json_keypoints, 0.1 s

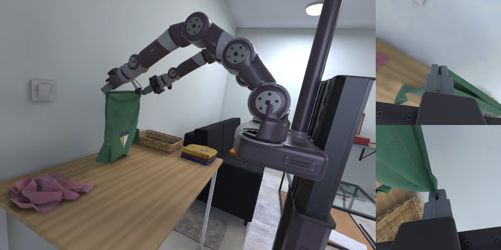R 743 -139 405, 82 6 -57, 57 -7 82, 2. L 743 144 405, 82 -5 -57, 19 -91 36, 3. Base. Camera 70 758 463, 37 -91 -19, -91 -40 14
{"right": {"points": [644.9, -145.8, 473.5, 736.6, -137.8, 395.7, 749.6, -139.3, 414.0]}, "left": {"points": [644.1, 150.2, 472.8, 744.9, 133.2, 409.0, 740.6, 154.1, 400.8]}, "base": [0.0, 0.0, 0.000]}

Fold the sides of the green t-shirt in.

{"right": {"points": [623.9, -146.2, 452.8, 710.5, -138.2, 369.4, 725.1, -139.7, 387.6]}, "left": {"points": [621.9, 150.7, 451.4, 719.4, 133.5, 382.6, 714.5, 155.3, 374.3]}, "base": [0.1, 0.0, 0.000]}
